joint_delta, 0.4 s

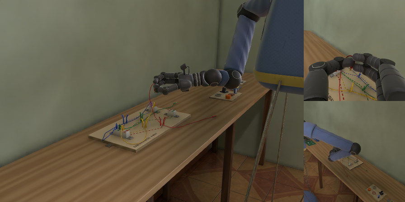R joints 69 49 -137 123 66 -25 123, 668 -120 237, 85 52 -14, 53 -81 24, 0, tips 0 -14 158, 15 4 159, -15 6 160. Torso joints 898. Base. Camera -66 1033 604, 52 -80 -31, -84 -54 0

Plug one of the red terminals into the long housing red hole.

R404373551361558481516500t500503498i500499499m500496498 T501 B500500500
